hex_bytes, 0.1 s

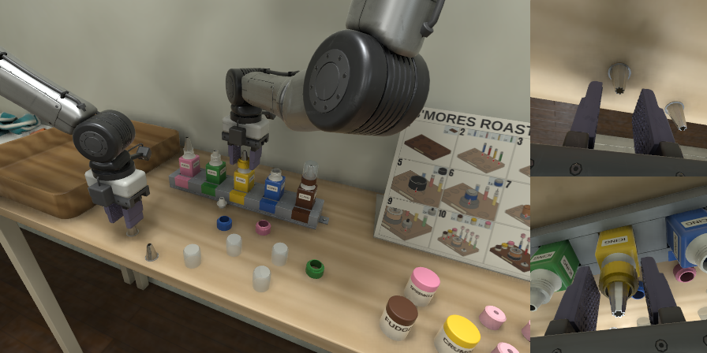R -30 310 598, 0 100 0, 91 0 -42, 42. L -260 371 443, 0 100 0, 94 0 -33, 32. Base. Camera 422, 3 51 86, 100 -6 0

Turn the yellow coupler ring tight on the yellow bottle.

8008008007FF80256E8DE800800800800800800A9D800800800
